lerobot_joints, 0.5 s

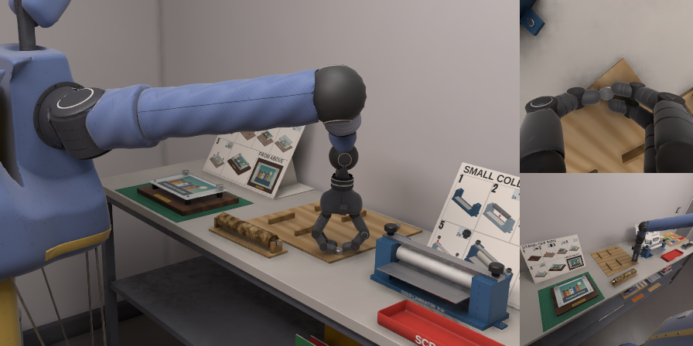R joints 114 60 -128 109 -70 5 4, 683 -463 17, -1 0 -100, -67 74 1, 12, tips 0 -20 158, 15 16 160, -15 14 160. Torso joints 694. Camera -678 -1639 766, 64 71 -29, 74 -67 1
{"j1.pos": 113.5, "j2.pos": 59.9, "j3.pos": -127.8, "j4.pos": 109.0, "j5.pos": -70.3, "j6.pos": 5.5, "j7.pos": 4.4, "grip.pos": 8, "thumb_x.pos": 0.0, "thumb_y.pos": -19.6, "thumb_z.pos": 158.4, "index_x.pos": 15.2, "index_y.pos": 16.3, "index_z.pos": 160.4, "middle_x.pos": -15.2, "middle_y.pos": 13.8, "middle_z.pos": 160.1, "t1.pos": 694.4}

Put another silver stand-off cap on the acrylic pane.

{"j1.pos": 117.7, "j2.pos": 58.3, "j3.pos": -125.9, "j4.pos": 112.5, "j5.pos": -73.7, "j6.pos": 8.3, "j7.pos": 4.2, "grip.pos": 0, "thumb_x.pos": 0.0, "thumb_y.pos": -16.2, "thumb_z.pos": 156.9, "index_x.pos": 15.2, "index_y.pos": 11.8, "index_z.pos": 158.4, "middle_x.pos": -15.2, "middle_y.pos": 10.8, "middle_z.pos": 159.1, "t1.pos": 694.0}
